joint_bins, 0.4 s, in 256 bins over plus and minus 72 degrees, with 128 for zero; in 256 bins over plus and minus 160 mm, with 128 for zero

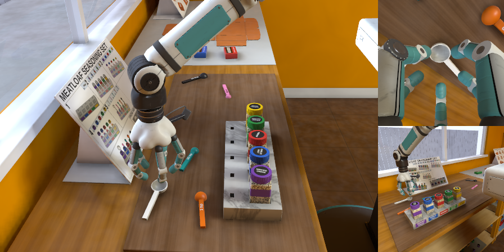R joints -23 69 56 0 56 -55, 705 274 85, 0 0 -100, 20 98 0, 56, tips 0 -36 147, 34 -11 147, 21 30 146, -21 29 146, -35 -11 146. Torso joints 756. Base. Camera 536 989 660, 10 -84 -53, -99 -9 -4

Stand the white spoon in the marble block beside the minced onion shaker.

128 137 123 128 124 127 91 128 128 128 128 128 128 128 128 128 128 128 128 128 128 128 128 128 128 128
